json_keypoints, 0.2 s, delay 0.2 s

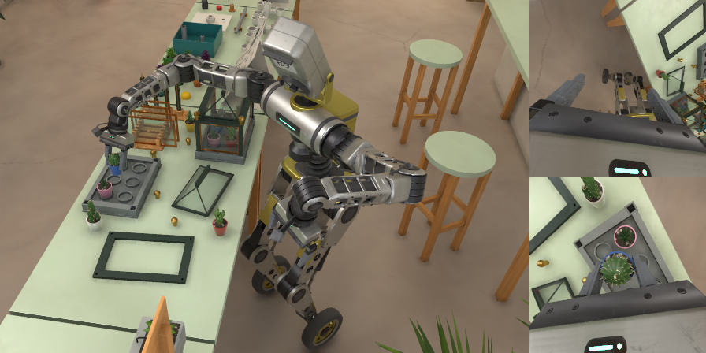R 535 -416 146, 31 16 -94, 44 -90 -1, 50. L 419 375 382, 0 -26 -97, 0 -97 26, 110. Base. Camera 994 979 1315, -48 -58 -66, -79 61 4
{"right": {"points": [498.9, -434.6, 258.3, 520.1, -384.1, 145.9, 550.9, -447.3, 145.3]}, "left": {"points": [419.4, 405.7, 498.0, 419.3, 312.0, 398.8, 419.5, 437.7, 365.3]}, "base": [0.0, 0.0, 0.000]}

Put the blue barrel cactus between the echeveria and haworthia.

{"right": {"points": [500.9, -480.5, 206.1, 532.7, -440.0, 93.6, 548.9, -498.0, 93.4]}}
